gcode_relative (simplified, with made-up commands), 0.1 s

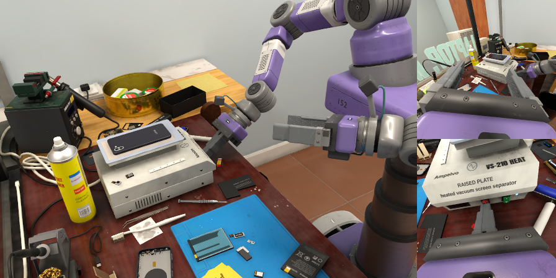R 442 -316 27, 82 1 -57, 1 -100 0, 0. L 409 0 269, 63 -78 -7, -75 -57 -34, 94. Camera 781 474 640, -34 -76 -55, -89 44 -7

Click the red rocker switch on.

T1 G91 G1 X2.6 Y-0.5 Z0.7 A0.0 B0.0 C0.0 S0.9
